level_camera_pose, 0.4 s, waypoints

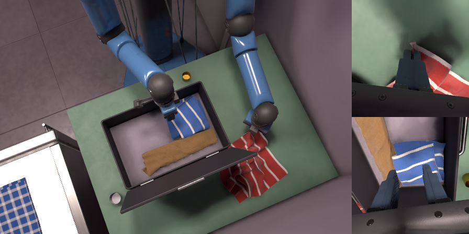R -25 1152 284, 8 99 -12, -38 14 91, 40. L 312 1297 257, 3 100 -2, 86 -4 -51, 2. Base. Camera 1339, 0 97 22, 100 0 0
R494788321508599488462514591040 L578824314503600498586496449002 B500500500

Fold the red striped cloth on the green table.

L585824319503600498587496450000
